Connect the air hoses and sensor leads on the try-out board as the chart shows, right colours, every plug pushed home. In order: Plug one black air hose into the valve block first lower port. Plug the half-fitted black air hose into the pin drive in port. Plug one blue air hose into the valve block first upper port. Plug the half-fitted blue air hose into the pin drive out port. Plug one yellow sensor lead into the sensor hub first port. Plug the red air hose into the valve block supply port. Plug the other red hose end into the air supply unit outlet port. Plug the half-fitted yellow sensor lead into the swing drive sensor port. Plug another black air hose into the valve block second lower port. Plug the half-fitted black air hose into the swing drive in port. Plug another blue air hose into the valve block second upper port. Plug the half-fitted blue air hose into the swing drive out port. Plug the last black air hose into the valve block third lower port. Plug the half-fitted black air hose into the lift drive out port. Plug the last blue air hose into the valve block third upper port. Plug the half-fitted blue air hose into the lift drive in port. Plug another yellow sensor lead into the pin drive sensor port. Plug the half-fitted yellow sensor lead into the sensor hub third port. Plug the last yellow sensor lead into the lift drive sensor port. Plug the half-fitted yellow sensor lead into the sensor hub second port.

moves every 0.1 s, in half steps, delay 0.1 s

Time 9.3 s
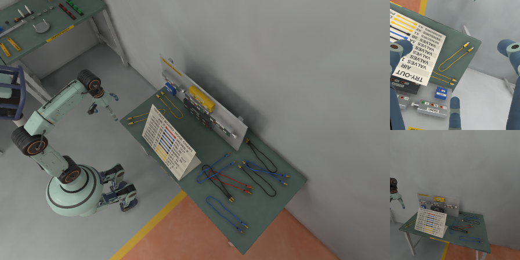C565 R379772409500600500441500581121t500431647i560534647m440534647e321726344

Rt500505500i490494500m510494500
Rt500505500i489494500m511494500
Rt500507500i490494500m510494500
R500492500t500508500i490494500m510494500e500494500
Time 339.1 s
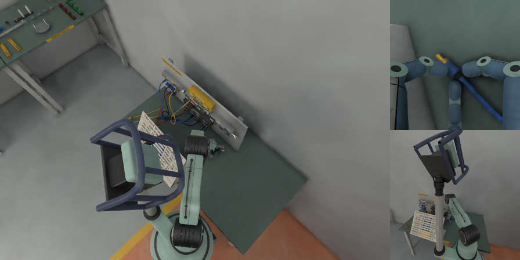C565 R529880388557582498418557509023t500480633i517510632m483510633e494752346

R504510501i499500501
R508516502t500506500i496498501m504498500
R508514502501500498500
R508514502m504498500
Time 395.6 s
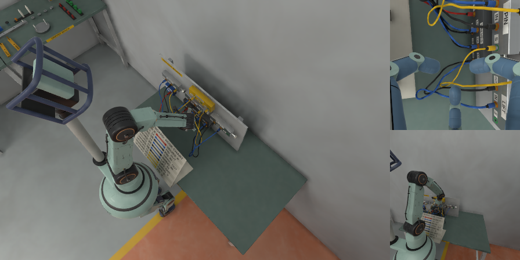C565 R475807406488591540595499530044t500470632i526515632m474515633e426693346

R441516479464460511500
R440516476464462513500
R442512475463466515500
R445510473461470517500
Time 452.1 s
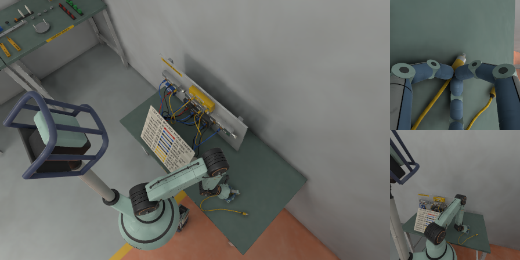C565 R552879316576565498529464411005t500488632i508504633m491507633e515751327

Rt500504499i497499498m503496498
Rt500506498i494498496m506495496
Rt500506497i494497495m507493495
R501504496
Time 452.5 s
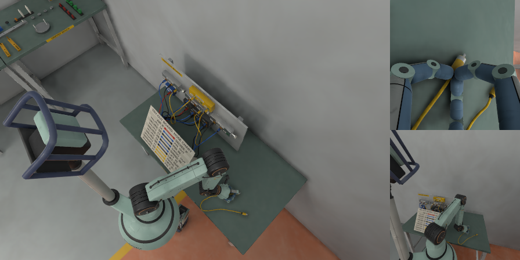C565 R552879316576565498529464411003t500489632i506504631m492508633e515751327

R499498497
R501490498t500505497
R500480500i496498498m505494496
R500472500t500504498i497499499m504495496
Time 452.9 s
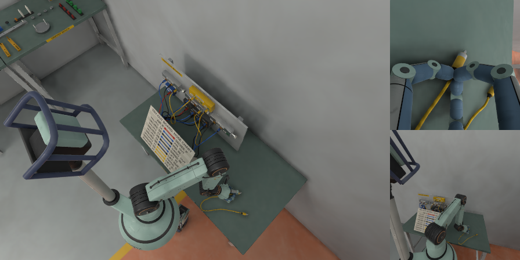C565 R552877316576565497529463412001t500490632i505503630m493507633e514749327

R500472500
R498482499
hold
hold
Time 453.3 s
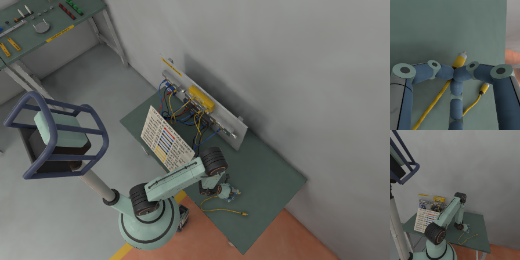C565 R552873315576565497529463412001t500490633i505503631m493507633e512745326

hold
hold
R498488518501500498500t500506496i495498496m507494494
R494472537504500498500i495497496m507493494
R492460555508498496500i494497496
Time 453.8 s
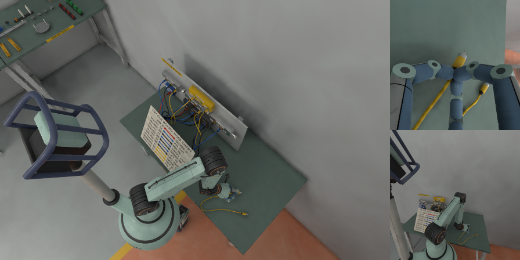C565 R552870319576565498529464411001t500490633i505503631m493507633e510742329

R486452568511496495500
R483446575515496496500
R482444580517494497500
R482444584521490497500
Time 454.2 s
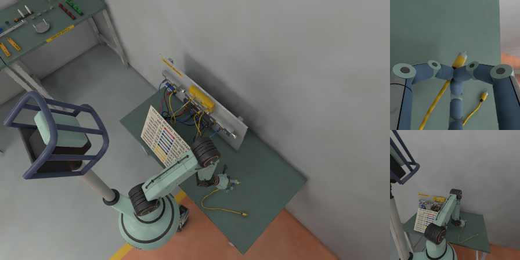C565 R548858336578562507531472409001t500490633i505502631m493507633e499732336

R483448583523486499500
R482452584526480501500t500507496m508493493
R483454585529474503500t500508495i493496495m509492492
R483456583530470506500i492496494m510492491
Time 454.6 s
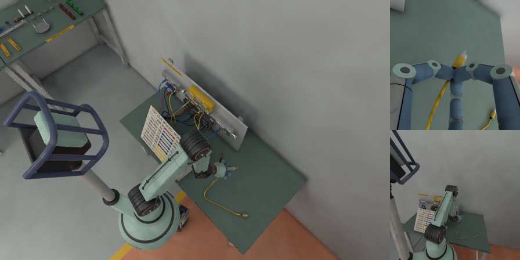C565 R544847355575559530543490410000t500491633i505502631m493506633e491723337

R482458577530468509500t500509494i491495493m510492491
R479462573532468510500t500507495i492496494m509493492
R476464571533466512500i493496495m508493494
R476468564530468516500t500504498i495498497m505495496
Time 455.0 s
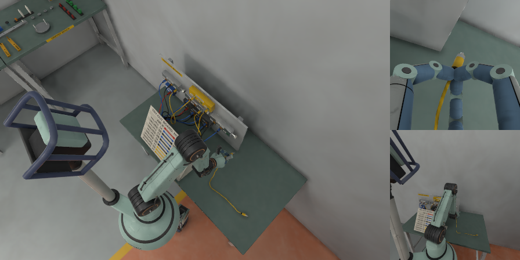C565 R539839372561553558562513423000t500492632i505502631m494506632e488718333

R477470555528470516500
R477476545525474517500t500505497i494497496m506494495
R479482534520478516500t500506496i493497495m507494494
R482488526517482514500m508493494
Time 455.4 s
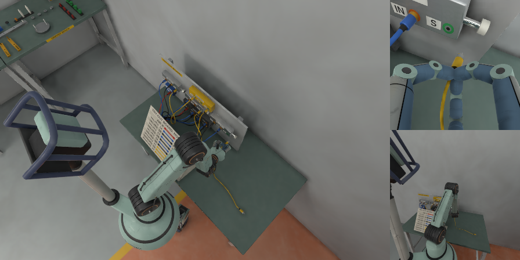C565 R534833382544548576572532438000t500491632i505502632m494506632e489717330

R486492517511488512500t500507495i492496494m508493493
R490494510506492509500
R493496507505494506500t500505497i495498497m505495496
Rt500504498i496498498m504495497
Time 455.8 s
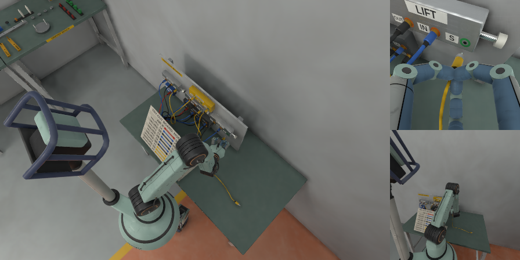C565 R531831386534545582574542447000t500491632i505502632m494506632e490718329

R500500500502498501500
hold
Rm505495496
R499500502501500498500i495498497
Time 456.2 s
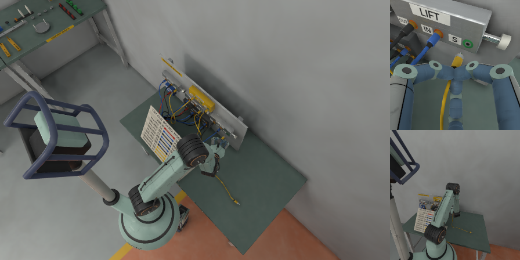C565 R531831386533545583574543448000t500491633i506502632m494506633e491718329

R501500506506508495500
R504498508512514489500
R506498509515518486500t500505497
R507500507513516487500t500506496i494497495m507494494
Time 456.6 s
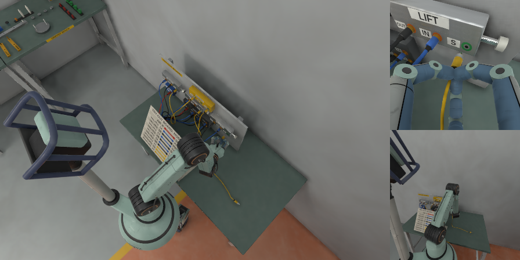C565 R532831388543536583572542445000t500491633i506502632m494506633e492721333

R504500505510510492500t500505497i495498496m505495495
Rt500504497i495498497m505495496
R500500500501502498500
hold
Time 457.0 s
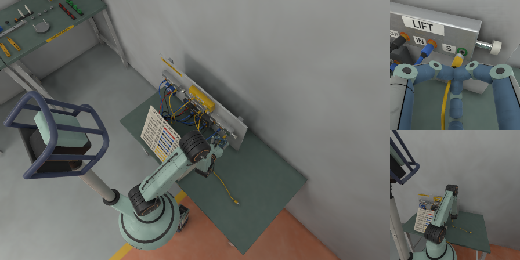C565 R532830388547531582571542443000t500491633i506502632m494506633e493724335

hold
R501502498501500503500
R501502498501502503500
R503500502
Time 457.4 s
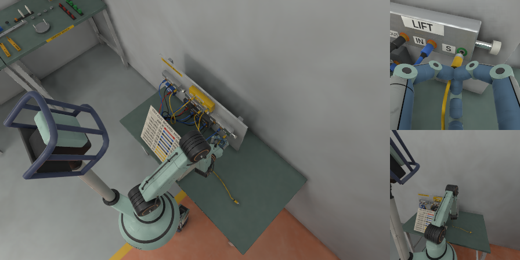C565 R533831388548531582570543443000t500491633i506502632m494506633e493724335

R505500506
R507500507
R509500508t500505497
R514498515t500506497i494497496m507494495
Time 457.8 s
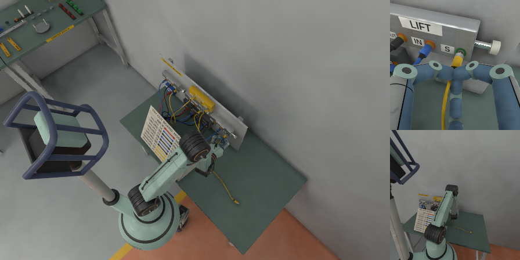C565 R533831389548531582570543443000t500491633i505502632m494506633e493724336

R521498519t500506496i493497495m508494494
R523500520t500507496i492496494m509493493
R518502520t500508495i491496493m510492492
Ri490495493
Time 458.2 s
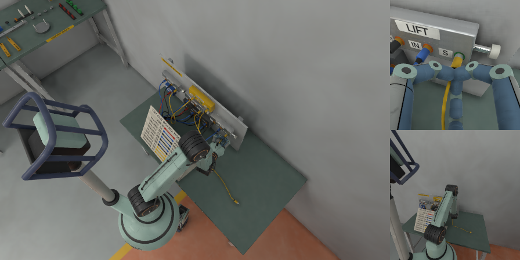C565 R535830390548531582570543443000t500491631i505502631m494506631e492724336

hold
R516502516
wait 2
R509502508
R502500501
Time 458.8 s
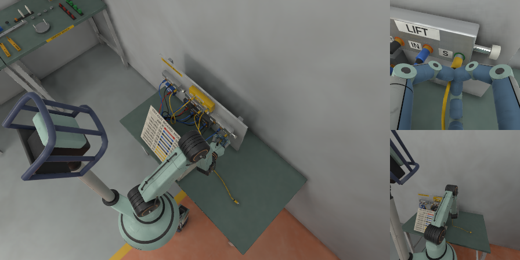C565 R535830390548531582570543443000t500492631i505502631m494506631e492724336

R498502499
R498502499i491495493
R498502499t500504497i496498495m505495495
Rt500495499i505504499m496500498
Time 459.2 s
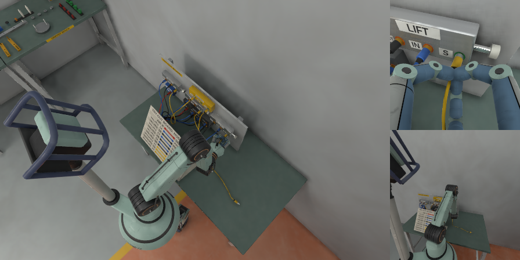C565 R534830390548531582570543443000t500492632i505502632m494506632e493724336

Rt500490500i511507501m490504500
Rt500489502i511507502m489504501
Rt500492501m489504502
Rt500497501m496502501
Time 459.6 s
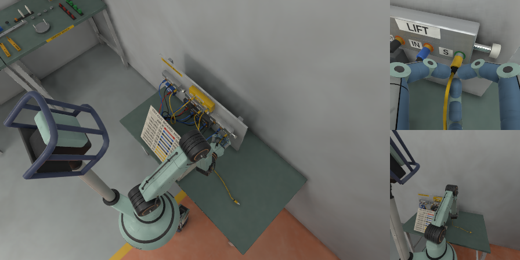C565 R534831390548531582570543443019t500482633i514508632m485509632e492724336

hold
R501498498t500501500
R501496496
R500490490
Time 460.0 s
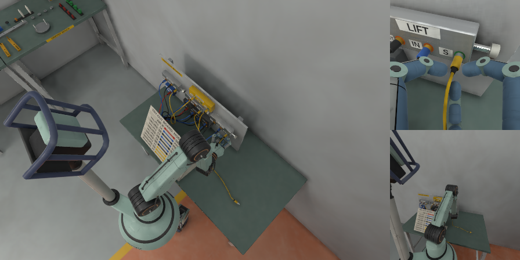C565 R534830389548531582570543443023t500481633i517509633m483510633e492724336

R501484481
R501478474
R500476471
R499478473
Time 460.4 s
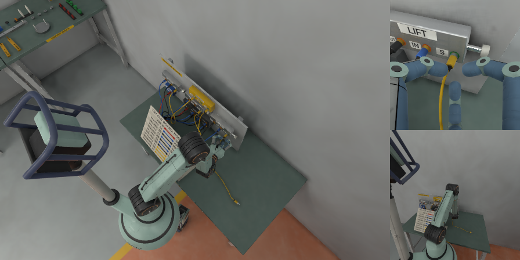C565 R534826384548531582570543443023t500481633i517509633m483510633e491720331

R498486484
R499494494
hold
hold
R507500483499510504500
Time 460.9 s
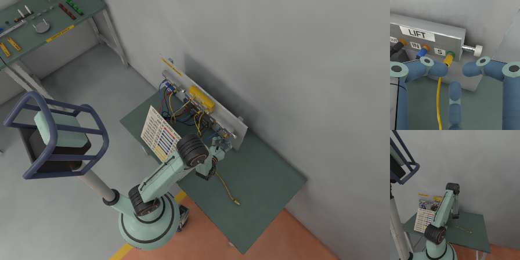C565 R534824382548531582570543443023t500481633i517509633m483510633e491718329

R514502461497520508500
R521512444488528507500
R525528435479530505500
R527540431472530503500
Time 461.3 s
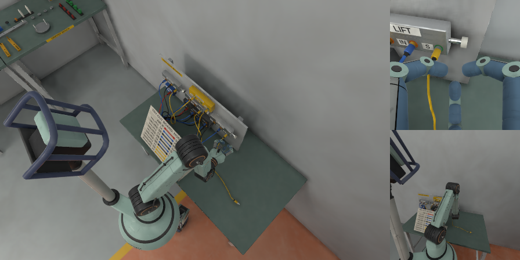C565 R538826373559538572558542430023t500481633i517509633m483510633e489716327

R526552430463528501500
R523558431459526504500
R520558431458524505500
R518558430459522506500
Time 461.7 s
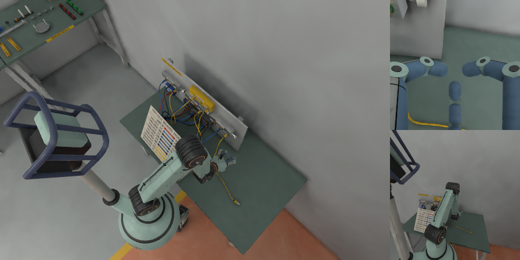C565 R544838357569555547542522412023t500481633i517509633m483510633e490717328

R517558429460522509500
R516558426462526513500
R515556428465528515500
R513558427469530518500
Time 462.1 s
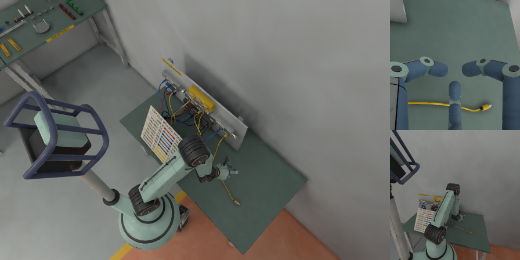C565 R548851340570569517526498403023t500481633i517509633m483510633e493721330

R512556429473532518500
R511554427478536519500
R511552427482540516500
R509548434485540514500
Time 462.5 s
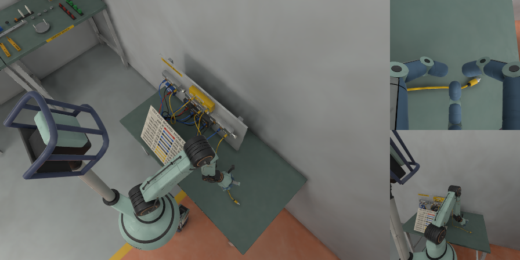C565 R550864321559579484499481402023t500481633i517509633m483510633e500728330

R506544441489536512500
R503540449492530512500
R502532458494524508500
R500522471496518507500
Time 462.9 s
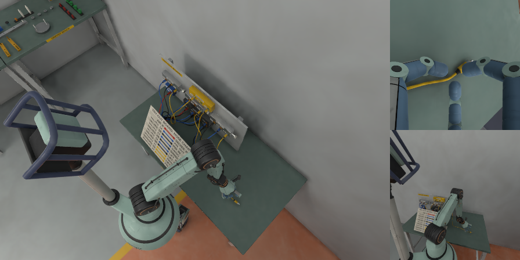C565 R551873310547582467479474406023t500481633i517509633m483510633e505735329

R501516481495510504500
R500508490496504502500
R499502497499502502500
R500500500
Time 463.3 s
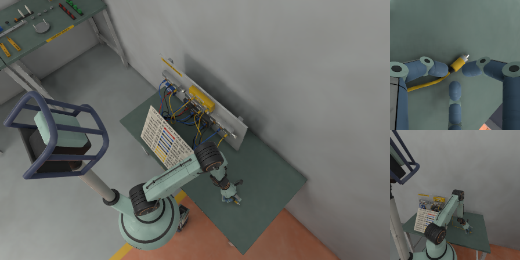C565 R551875307544582463475472407023t500481633i517509633m483510633e507737329

hold
R501500498
R504502491
R508506484498498499500
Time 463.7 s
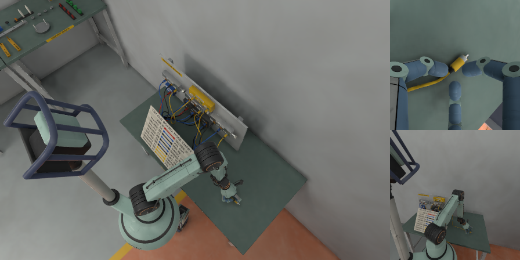C565 R551875306543582463474472408023t500481633i517509633m483510633e507737328

R506512487
R503518495
R500518500
R500516500
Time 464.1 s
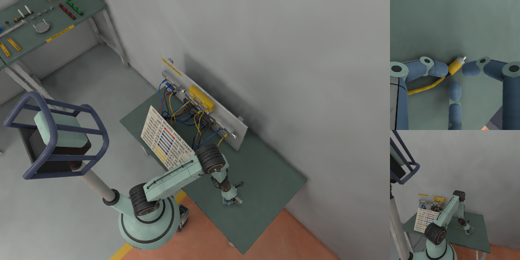C565 R552878304544582463475471408023t500481633i517509633m483510633e509741328

R500510500
hold
Rt500499500
hold
R500502500m500499500
R501508498
R501514498500502500500t500504501i495498500m504497500
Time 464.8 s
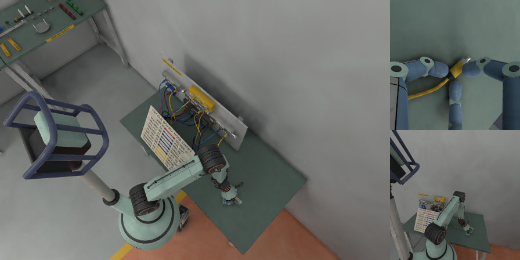C565 R552880304544582463475471407022t500481632i517509633m483510633e510742328

R501514498t500504501
Rt500504501i495497500
Rt500504500i500499499m503496500
Rt500504500m504496500
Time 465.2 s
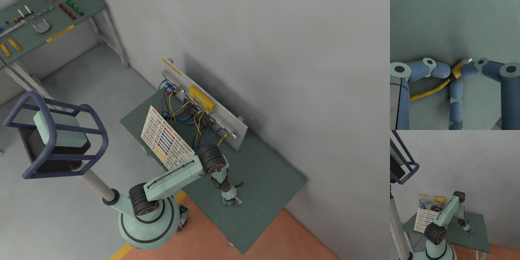C565 R552880305544582463474472407015t500485633i514509633m487509633e510742328

Rt500504500
Rt500504500m503496500
Rt500500499i499499500m500498499
Rt500502498i495498498m503496497
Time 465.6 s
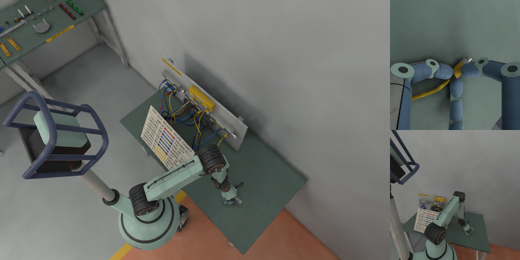C565 R552880305544582463474472408012t500488633i515509632m490508633e510742328

Ri495497497m504495496
hold
R501504498
R498496499i497499500
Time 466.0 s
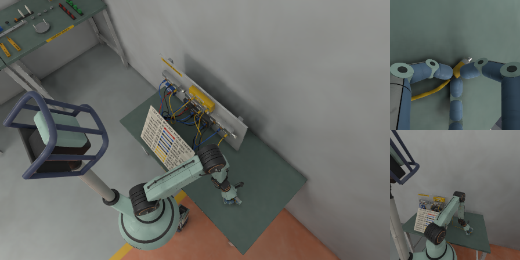C565 R552880305543582463474472408010t500488632i513507630m490507632e510742328

R498486499
R500478500t500503499i498499500
R500472500t500502499i499499500m502498499
R500470500t500503499i499499499m503497498
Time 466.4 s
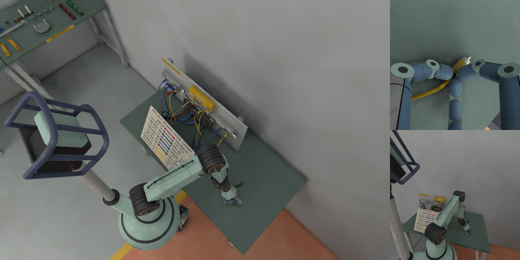C565 R552877304544582463474471408007t500489632i511506630m491506632e508738327

R500482500i498499499m504497497
Rt500502499i500500501m502498498
Ri500500501
Rt500503499m503497498
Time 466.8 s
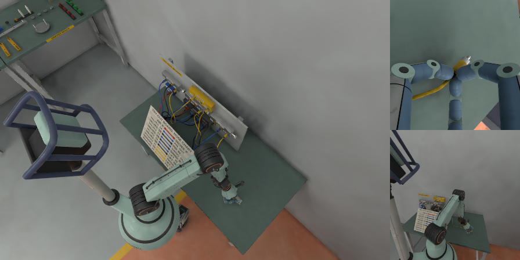C565 R552873305544582462474471408006t500489632i510506631m491506632e507736327

Rt500503498i499499499m504497497
Rt500503499m503497498
R501496503500498500500t500504498i497498499m505496497
R498482513500494500500t500505497i496498498m507495495
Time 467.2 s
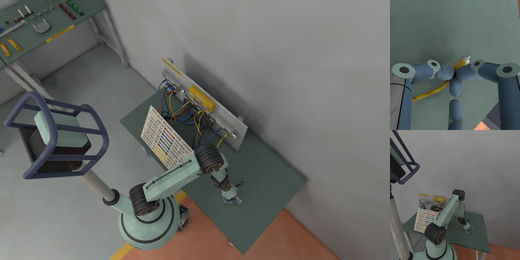C565 R552873305544582463475471408006t500489632i510505630m491506633e507736327

R494466527498488499500t500506496m508494494
R489448541497480498500i496498497
R486434553497476498500
R482426558498474496500i498499499
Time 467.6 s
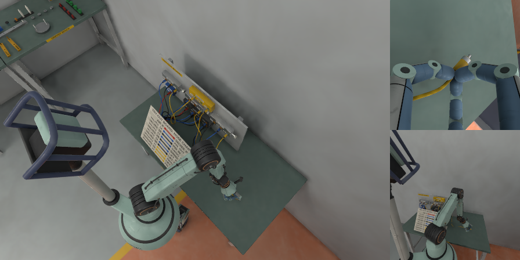C565 R550862313550581468487470406002t500490632i507504628m492507632e499727329

R481424560498472496500t500506496i498499499m508493494
R480422561496472495500t500507496i497498499m509493493
R478422560497472493500t500508495i496498498m510492492
R477424562500474493500i495497497m511491491
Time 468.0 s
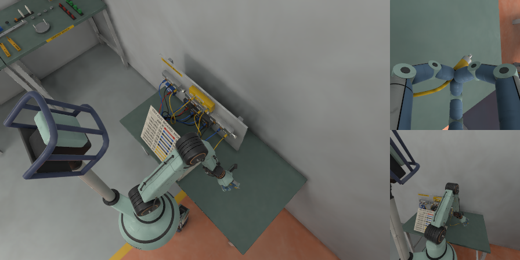C565 R546845327559578477506468405002t500491632i506503628m492507633e484713330

R477426562500474493500t500508495
R475424562501474491500
R473426564501474491500
R468430565501476491500
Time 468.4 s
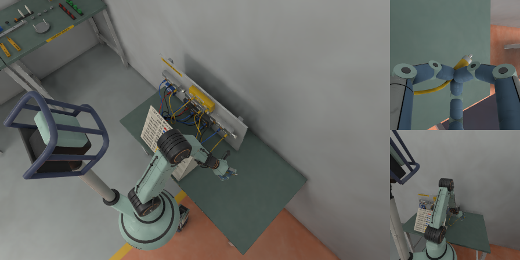C565 R541830340566574489520468407001t500491633i506503629m493507633e468702327

R465434566501476491500
R460438570502474494500
R457442570503474495500
R453446570502476497500
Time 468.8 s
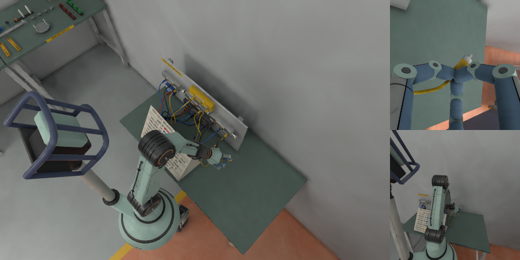C565 R533816355571570502535467412001t500491633i506503629m493507633e455696321

R449448572502476497500
R448452573502476497500
R446454572502474497500
R443456573501474498500
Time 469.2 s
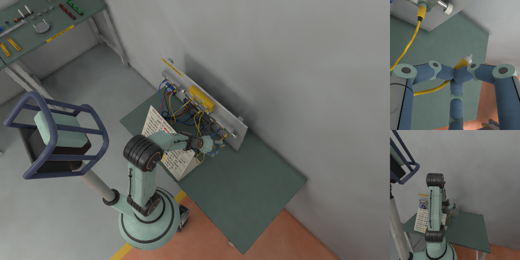C565 R522805371572568516550467420001t500491633i506503629m493507633e446692316

R442458574503474499500
R443464577503474499500
R443472577500474500500
R442482582497472501500
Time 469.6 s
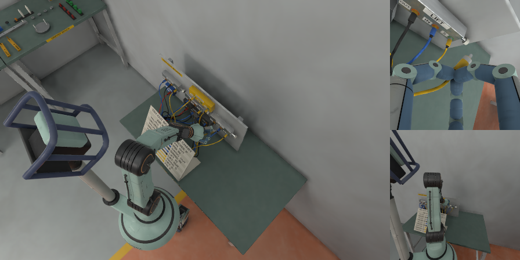C565 R509796388568567530564467430001t500491633i506503629m493507633e442691313

R443490584497472501500
R447502585496474499500
R453512587494474498500
R463524586489476498500
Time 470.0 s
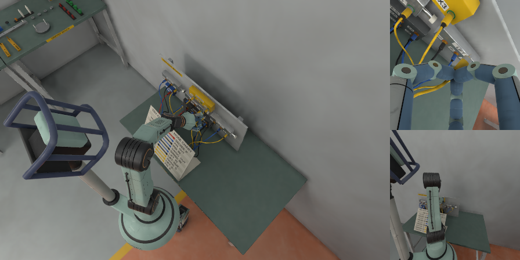C565 R496795407561568540576464446001t500491633i506503629m493507633e442693321

R474532577487480494500
R485536565487484494500
R494534552489488495500
R499528538490490493500i496498498m510492492
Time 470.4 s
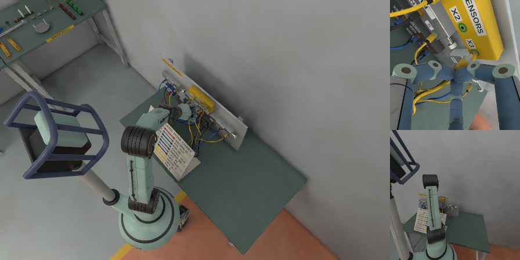C565 R491803424558570541581455461001t500491633i506503629m493507633e443699335

R501524527492494494500t500506496i498499499m508492493
R500518517495496497500
R501512513
R501506506498498499500
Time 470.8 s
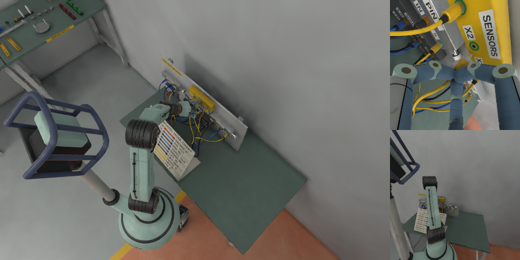C565 R491807428559570540580451466001t500491633i506503629m493507633e444702341

hold
hold
hold
hold
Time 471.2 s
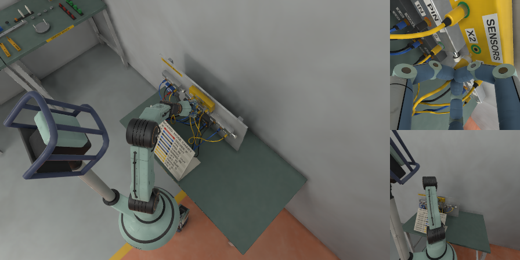C565 R491807428559570540581451467001t500491633i506503629m493507633e444703341

hold
R505500503499504504500
R509500508500508510500
R512500511499508512500
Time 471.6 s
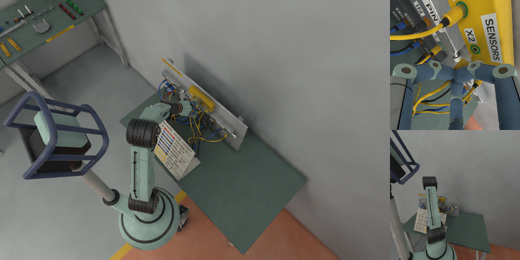C565 R492807429558572538581454464001t500491633i506503629m493507633e445703341

R510500510498508511500
hold
R502500501501502503500
R500500500
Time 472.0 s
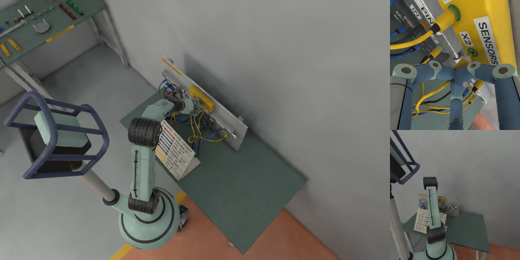C565 R494808430555575536582458462001t500491633i506503629m493507633e446704342

hold
hold
R502500501
R502500504
R504500505499502502500
